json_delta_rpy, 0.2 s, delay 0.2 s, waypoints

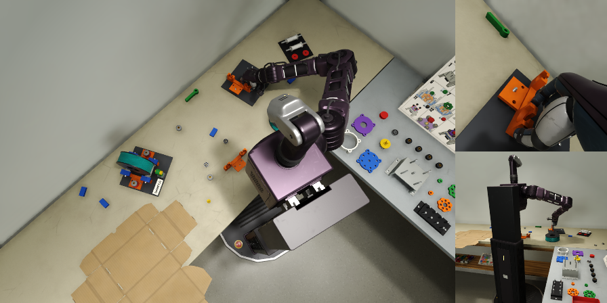R 493 -181 50, 1 3 -100, 90 43 2, 17, tips 13 19 104, 13 58 105, 5 38 53, -9 36 47, -18 35 43. Base. Camera -67 234 1305, 26 -14 -96, -50 -87 -1

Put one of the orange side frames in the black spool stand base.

{"arm": {"position": {"x": 0.0, "y": 0.0, "z": -10.0}, "rotation": {"roll": 0.0, "pitch": -0.1, "yaw": 0.0}, "grip": 0.02, "thumb": {"thumb_x": 1.3, "thumb_y": 20.6, "thumb_z": -5.9}, "index": {"index_x": 2.9, "index_y": -20.7, "index_z": -7.3}, "middle": {"middle_x": 0.0, "middle_y": -1.0, "middle_z": 0.9}, "ring": {"ring_x": -0.2, "ring_y": 0.2, "ring_z": -0.4}, "little": {"little_x": 0.6, "little_y": -1.0, "little_z": 1.0}}, "base": {"forward": 0.2, "left": 0.5, "turn_left": 0.0}}
